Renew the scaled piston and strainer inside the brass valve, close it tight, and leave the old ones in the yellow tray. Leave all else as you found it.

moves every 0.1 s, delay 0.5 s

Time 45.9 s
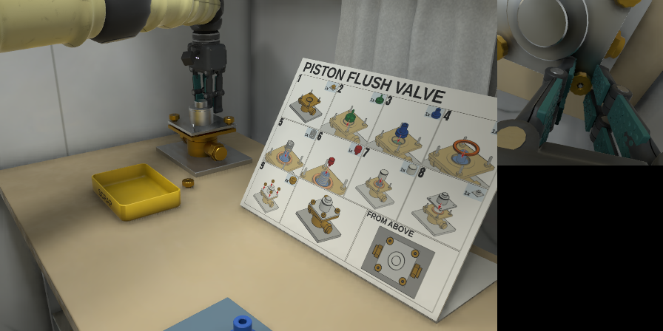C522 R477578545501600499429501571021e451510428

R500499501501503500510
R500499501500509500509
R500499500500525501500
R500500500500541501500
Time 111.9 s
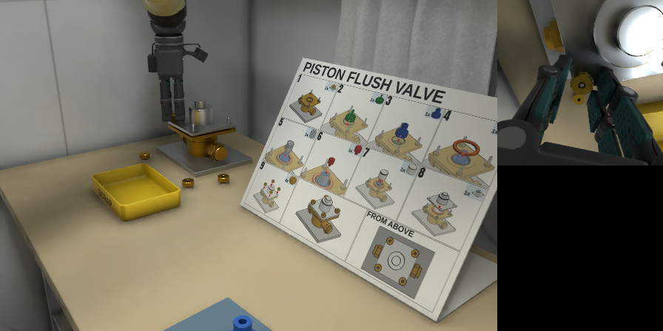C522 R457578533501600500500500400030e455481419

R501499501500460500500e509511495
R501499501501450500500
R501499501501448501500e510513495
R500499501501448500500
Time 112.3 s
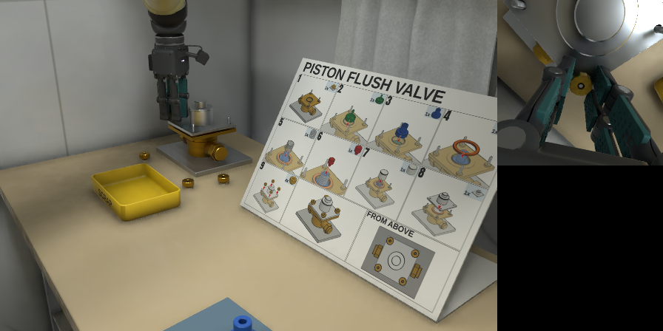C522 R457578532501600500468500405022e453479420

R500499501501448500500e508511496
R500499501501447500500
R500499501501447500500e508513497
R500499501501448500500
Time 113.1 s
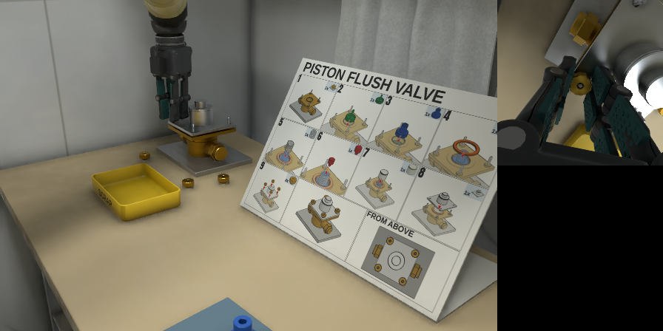C522 R457578532500600499583499444022e459487417

R500499501501448500500e505511498
R500499501501448500500
R500499501501448501500
R500499501501447501500e504509498
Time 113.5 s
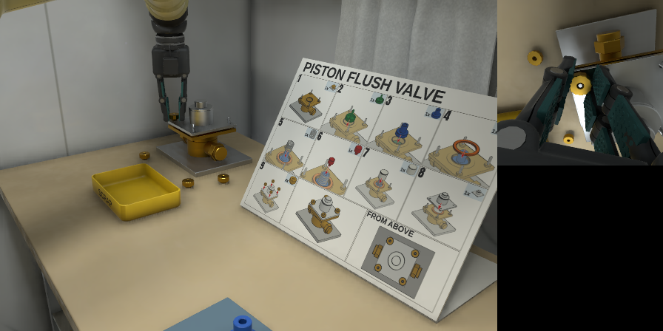C522 R458578532500600499598500520022e462493416

R500499501501448500500e506516497
R500499501501449500500e505515498
R500499501501450500500
R500499501501450501500e502507500
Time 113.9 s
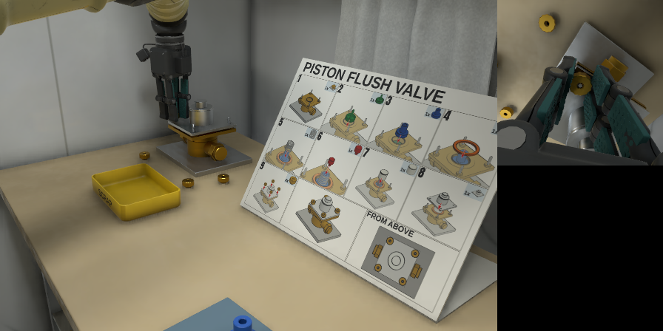C522 R458578532501600499554500584022e463497415

R500499501501450500500e503510499
R500499501501450500500
R500499501501458500500
R500499501501477500500
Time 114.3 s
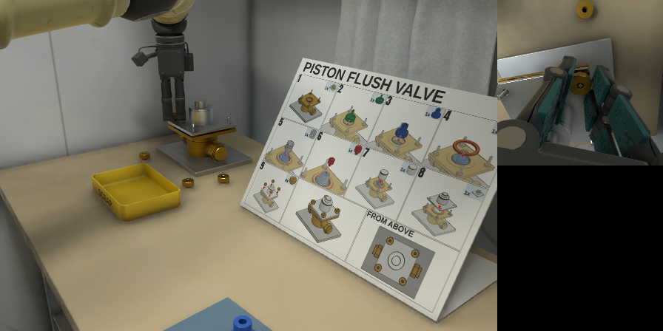C522 R458578532501600499479501598022e465502414

hold
hold
R499499501500503500510e500504501
R499499501500509500508
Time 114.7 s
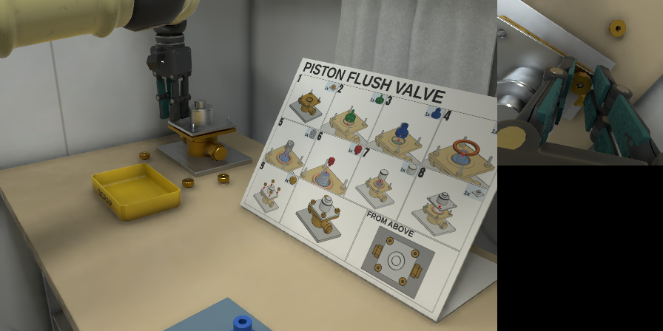C522 R458578532501600499413501550022e466504414

R499500500500524500500e498492501
R499500500500540500500
R500499500500548500500e498492501
R500499500500549500500
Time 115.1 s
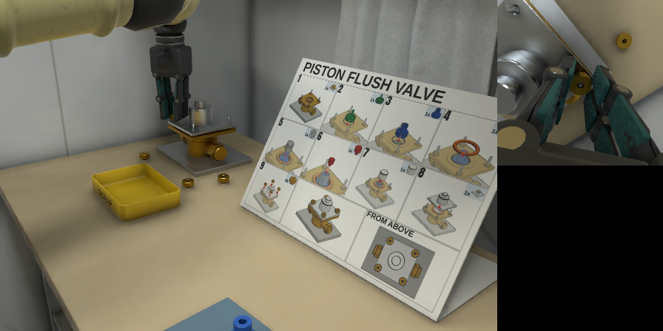C522 R458578532501600500408501539022e466504414

R500500500500550500500e498492500
R500500500500551500500
R500499500500551500500e498493501
R500499500500551500500
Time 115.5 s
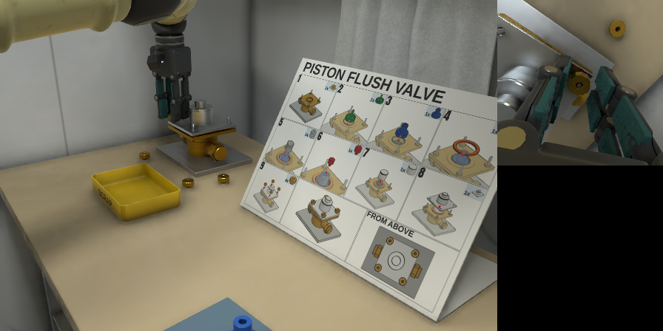C522 R457578532501600499428501569030e465502414

R500500499500552500500e498493501
R500499500500552500500
R500500500500551500500e497493502
R500499500499551500500
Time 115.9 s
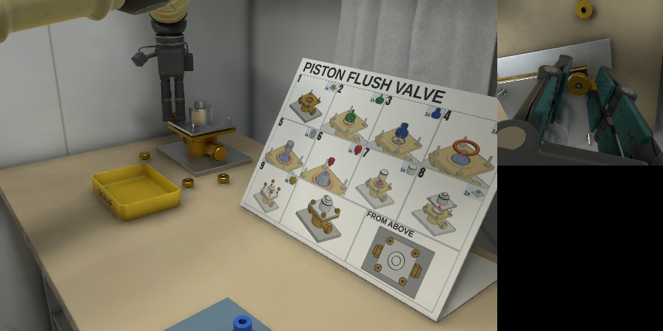C522 R457578533500600500497500600030e464498415

R500500499499552501500e496492502
R500499500500552500500
R499500500500551500500e496491502
R499499500500551500500
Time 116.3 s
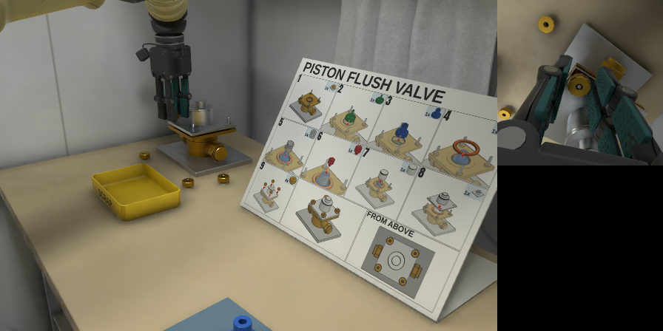C522 R457578532500600500569500572030e463495415

R500500500500552500500e495490502
R500499500500552500500
R500500500499551500500e492490503
R500499500499551500500
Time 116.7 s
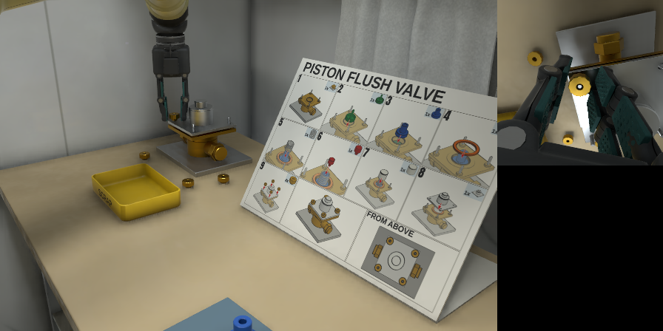C522 R458578532500600500600500501030e461491416

R499500500500551500500e492488503
R500499500500551500500
R501499500500551500500e492490504
R500500500500536500500
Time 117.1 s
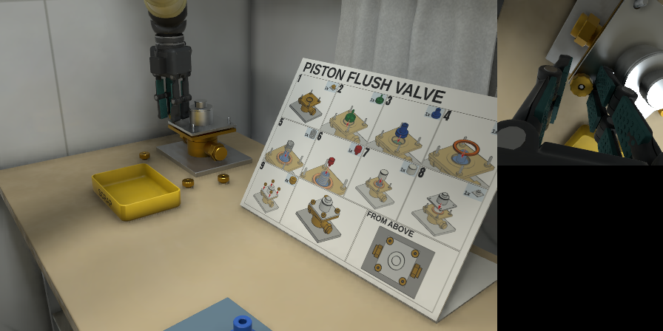C522 R457578532500600500571500429030e458486417

R500500500500514500484
R501499500500501500500
R500499500500495500500
R500499501501479500500
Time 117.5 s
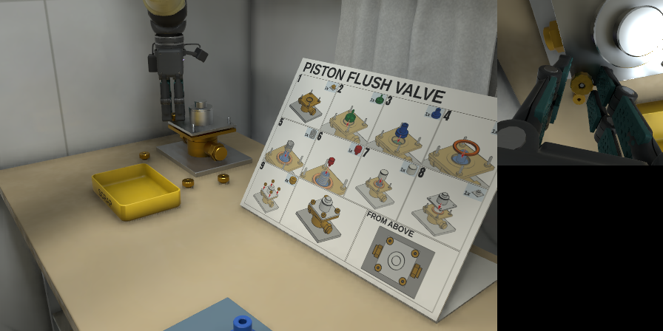C522 R457578533500600500500500400030e454481419

R500499501501460500500e509509496
R500499501501450500492
R500499501501448500500e510513496
R500499501501448500500
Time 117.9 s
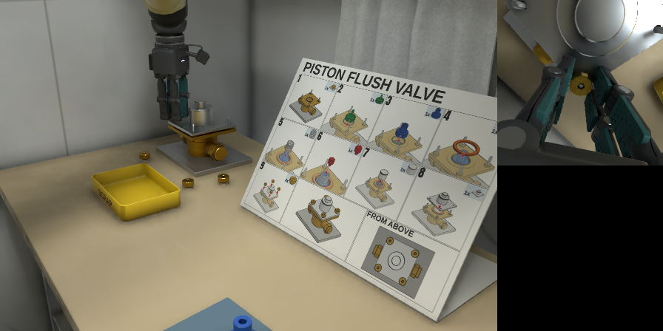C522 R457578532500600500468500405022e453479420

R500499501501448500500e509513496
R500499501501447500500
R500499501501447501500e508513496
R500499501501448501500
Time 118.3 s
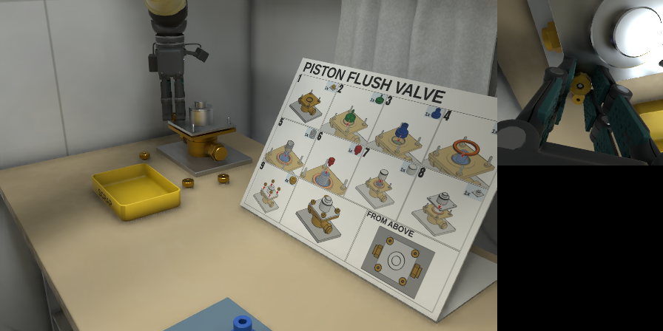C522 R457578532500600500519500402021e456482419

R500499501501448501500e507512497
R500499501501448501500
R500499501501448501500e506511496
R500499501501447500500
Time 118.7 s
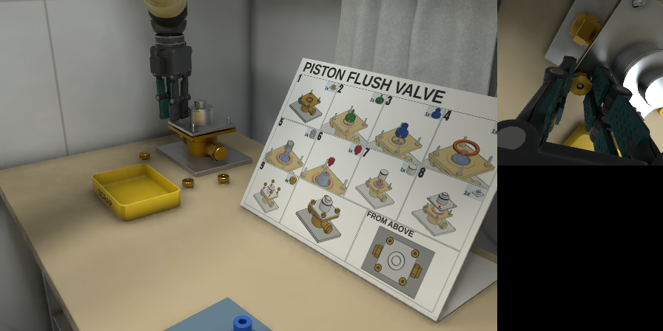C522 R457578532501600499583499445021e459487417

R500499501501447501500e505511498
R500499501501448501500
R500499501501448500500e504510499
R500499501501448500500e506515497
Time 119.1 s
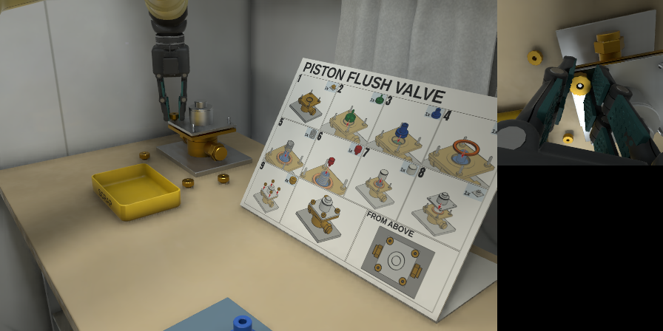C522 R458578532500600499598500520021e461492416

R500499501501448501500e506516497
R500499501501450501500
R500499501501450500500e503508498
R500499501501450500500
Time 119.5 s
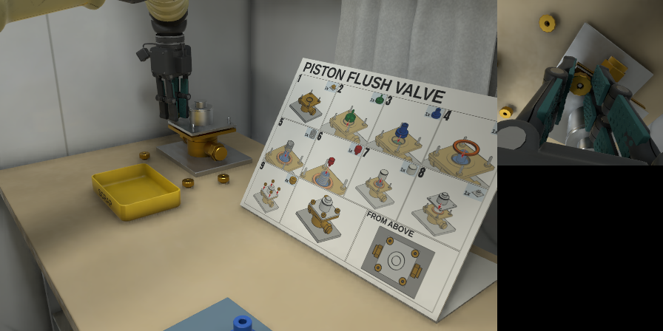C522 R458578532500600499554500584021e463496415

R500499501501450501500e502507500
R500499501501450500500
R500499501501450500500e502506499
R500499501501450500500
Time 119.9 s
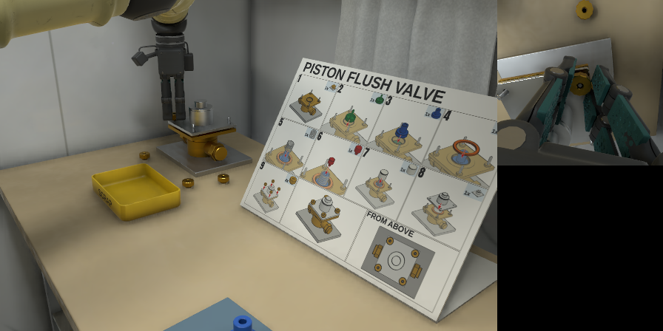C522 R458578532500600499479501598021e465501414

R500498501501455501500e502506499
R500497501500473500500
R500497501500491500500
hold
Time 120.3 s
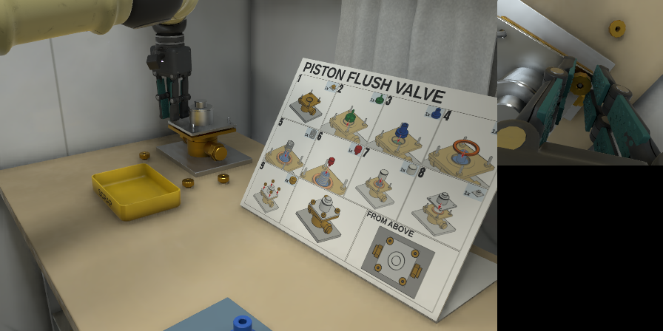C522 R458578532501600499418501557021e465503414

hold
hold
R500490500e502500497
R500480500501503500500e502493498
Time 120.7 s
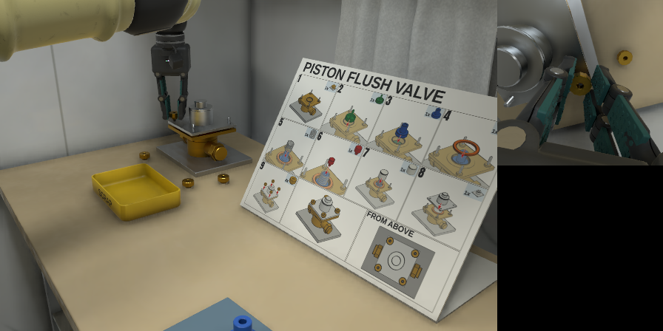C522 R458577532500600499400500499021e466505414

R498474496500520500500e503487494
R496472491500538500500
R493477485500544500500e504462487
R490485478499544500500e498443486
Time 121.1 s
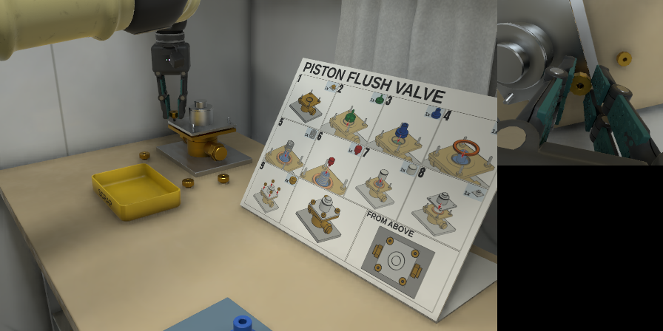C522 R458577532500600499400500498021e466505414

R488491474499545500500e494440486
R488497472499545501500e495450484
R489504471499545501500e499465484
R490513475500546501500e500478488
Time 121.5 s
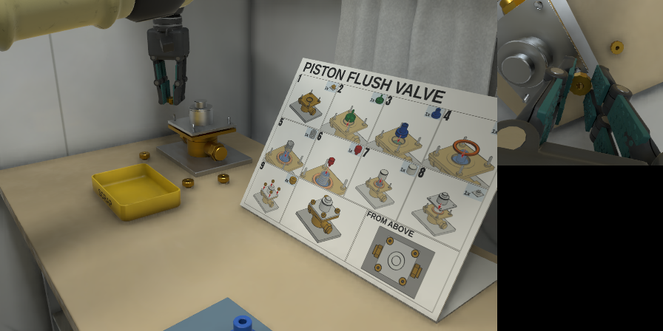C522 R457566531501600500404501528021e468500411

R491520480500548501500e498485494
R494527487499549501500e495492501
R496533493499550500500e492497508
R498540496499552500500e490502514
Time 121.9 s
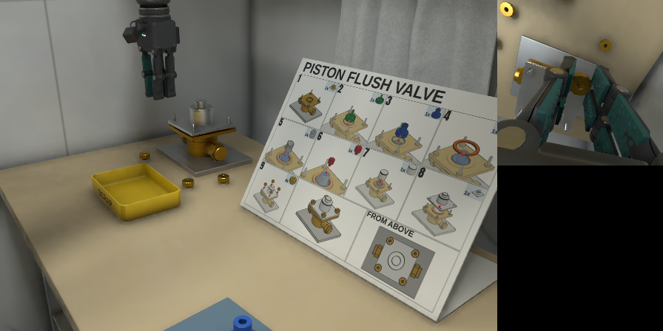C522 R451562520501600500444501583021e466476405

R499543499500553500500e488504517
R500542500500550500500e487506518
R500538500500545499500e486506518
R500530500500531499500
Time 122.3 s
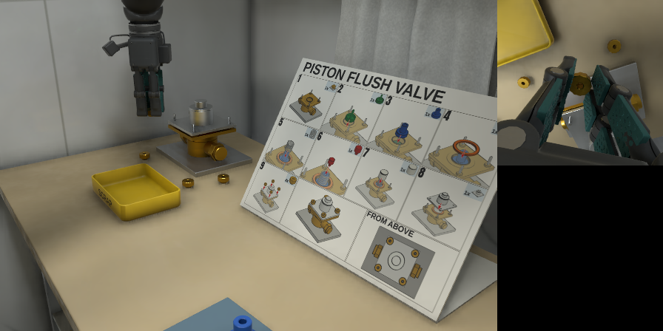C522 R448571511500600500513500599021e465468401

R500521500
R500512500501502500500
hold
hold
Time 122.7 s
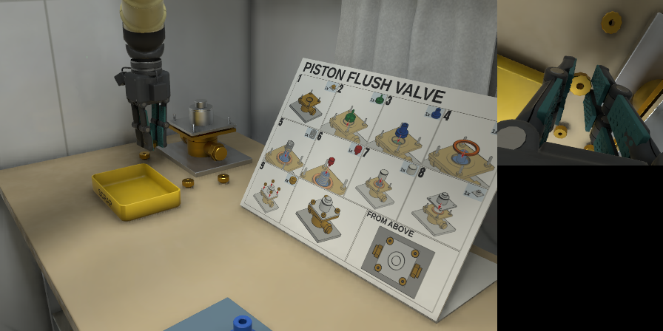C522 R447590510500600499580501560021e460470409

hold
R500500500499500500513
hold
hold
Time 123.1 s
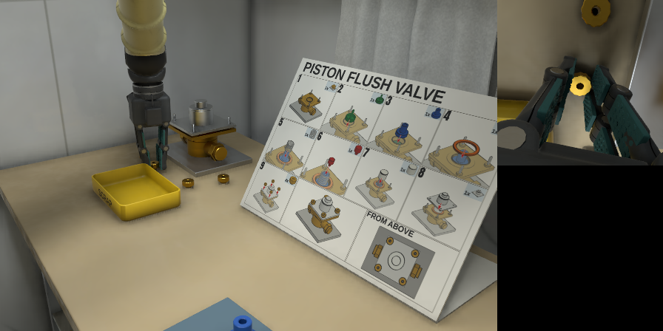C522 R448600511500600500593500536021e458473413

hold
hold
hold
R499492500
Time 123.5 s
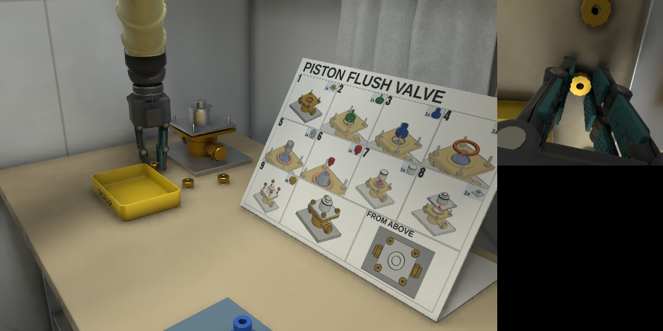C522 R448600510500600500593500536033e457474413

R499482500500502500509
R500470500501511500500
R500461500500521500520e493472491
R500454500500527500500
R502452501500530500511
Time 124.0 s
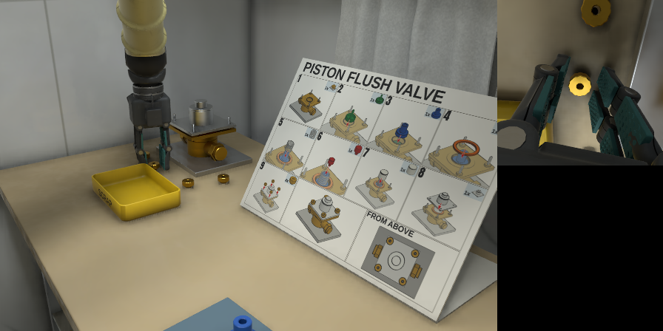C522 R448600510500600499593500536034e457474413

R508453506499534500500
R516458513499537501506e485482500
R527472521500537501500e490497507
R536485527500535500503e492511516
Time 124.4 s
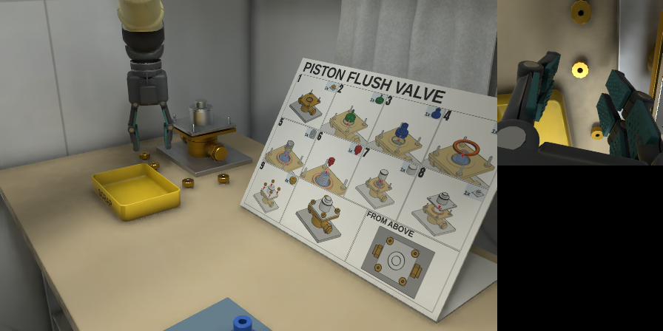C522 R447585510500600500599500514054e455464410

R539494530499532500500
R536500529500529500500
R529501524500523499500
R521501516500516499500
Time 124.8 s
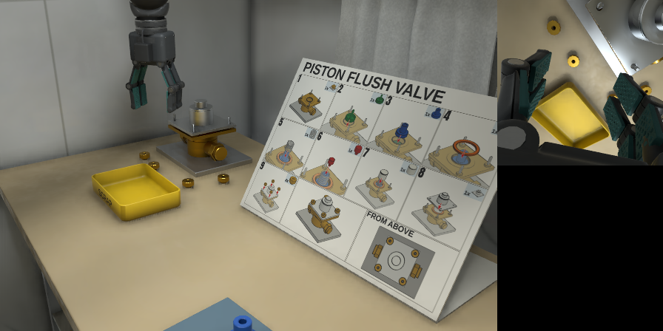C522 R452566514500600501592500462071e448451408

R511501508501508499500
hold
hold
hold
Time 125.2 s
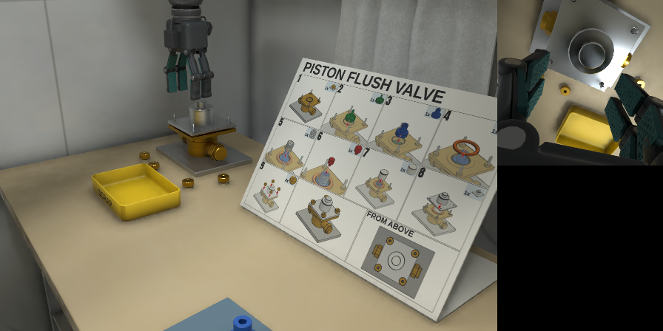C522 R469563526499600500564500423075e445459417

R500501499500499500493
R501503498
R501509499
R500516500
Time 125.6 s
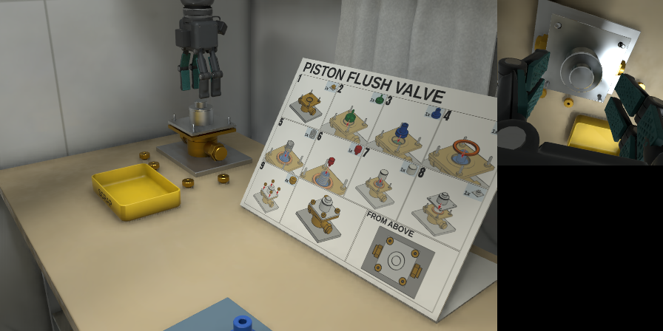C522 R473563529500600500555500417075e444464420

R499520500
R500520500e504512503
R500517500e505511502
R500515500
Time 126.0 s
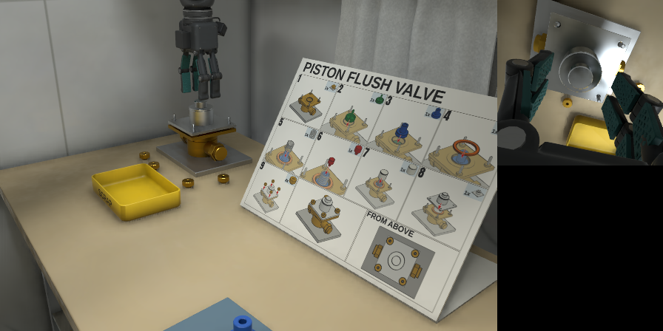C522 R473564529500600500556500417068e444464420

R500509500
hold
hold
R500499499500500500477
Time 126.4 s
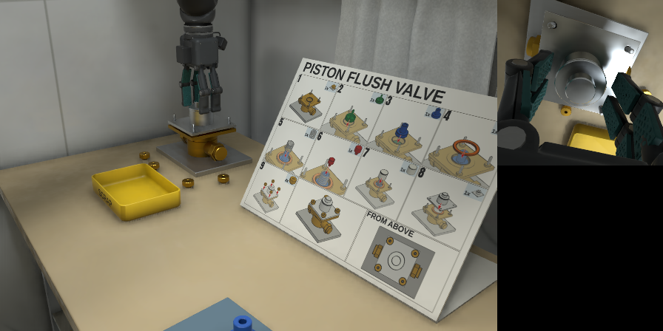C522 R473573529500600500556500417068e445468422

hold
hold
hold
hold
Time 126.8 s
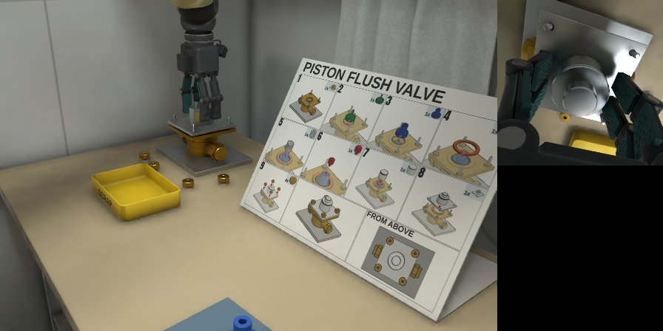C522 R473576529500600500556500417068e446471422

hold
hold
hold
R500489500
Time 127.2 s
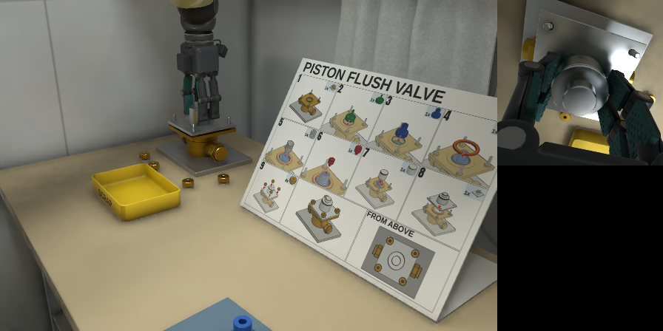C522 R473576529500600500556500417054e446471422

R500478500
R500470500
R499470497
R500475483
R500481467
R500487455e512465467
R500493450e513467464
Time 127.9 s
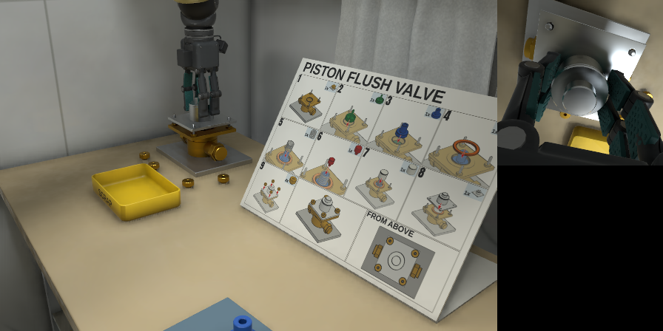C522 R473572529500600500556500417053e445468421

R500497448e512470465
R500498448e509472465
R500498447499500500500e507473465
R500497447e506475465
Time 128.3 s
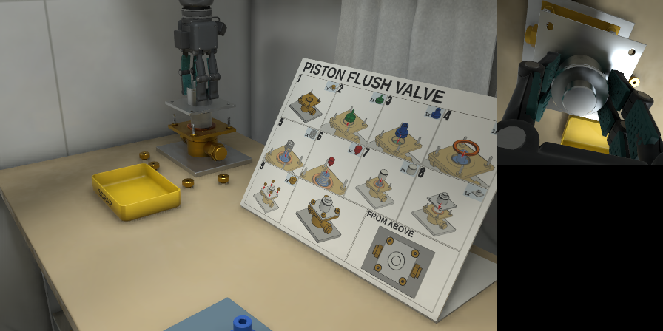C522 R473562522500600501556500417053e446457415

R500497448e506477465
R500498448e505479465
R500498448e504480465
R500498448e503482465
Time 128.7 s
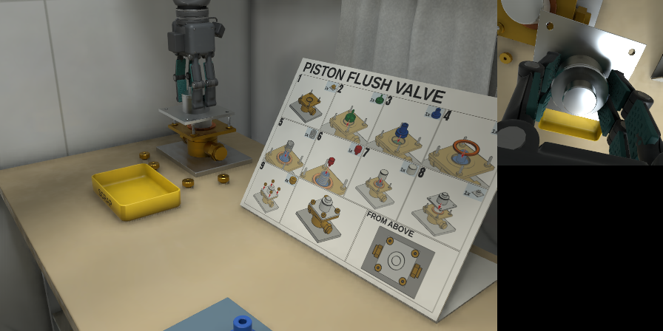C522 R473561497500600501556500417053e451440394

R500502449e503485467
R499508452e504490472
R500522462
R500536473
